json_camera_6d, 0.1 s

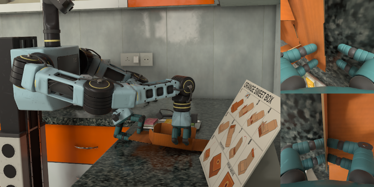R 146 190 1309, 1 99 17, 24 -17 96, 0, tips 19 -7 106, 19 5 106, -19 5 107, -19 -7 106. L -15 172 1462, 55 83 1, -80 53 28, 36, tips 19 26 111, 19 -26 111, -19 -27 111, -19 26 111. Base. Camera 1283, -2 -99 -16
{"right": {"position": [0.146, 0.190, 1.309], "rotation": [-0.971, -0.028, 0.236, 0.238, -0.166, 0.957], "gripper": 0.000, "thumb": [0.019, -0.007, 0.106], "index": [0.019, 0.005, 0.106], "middle": [-0.019, 0.005, 0.107], "ring": [-0.019, -0.007, 0.106]}, "left": {"position": [-0.015, 0.172, 1.462], "rotation": [-0.224, 0.164, -0.961, -0.804, 0.526, 0.277], "gripper": 0.036, "thumb": [0.019, 0.026, 0.111], "index": [0.019, -0.026, 0.111], "middle": [-0.019, -0.027, 0.111], "ring": [-0.019, 0.026, 0.111]}, "base": [0.000, 0.000, 0.000]}

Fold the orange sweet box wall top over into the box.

{"right": {"position": [0.146, 0.190, 1.309], "rotation": [-0.971, -0.029, 0.237, 0.238, -0.165, 0.957], "gripper": 0.000, "thumb": [0.019, 0.003, 0.098], "index": [0.019, -0.011, 0.090], "middle": [-0.019, -0.012, 0.090], "ring": [-0.019, 0.010, 0.093]}, "left": {"position": [0.002, 0.172, 1.459], "rotation": [-0.223, 0.164, -0.961, -0.804, 0.526, 0.277], "gripper": 0.036, "thumb": [0.019, 0.026, 0.110], "index": [0.019, -0.027, 0.111], "middle": [-0.019, -0.026, 0.110], "ring": [-0.019, 0.027, 0.111]}, "base": [0.000, 0.000, 0.000]}
